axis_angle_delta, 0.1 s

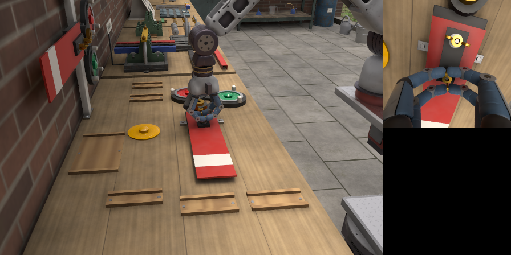R 902 53 42, -1 0 -100, -97 -25 1, 0, tips 18 -9 130, 18 7 130, -18 8 130, -18 -8 130. Base. Camera 1018 1017 522, -7 -88 -47, -100 9 -1

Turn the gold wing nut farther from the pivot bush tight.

position: 0.1 0.0 1.2; rotation: -0.01 -0.02 1.00 5.1; gripper: 0.1; thumb: 0.0 -0.1 0.0; index: 0.0 0.0 0.0; middle: 0.0 0.0 0.0; ring: 0.0 -0.1 0.0
base: 0.0 0.0 0.0
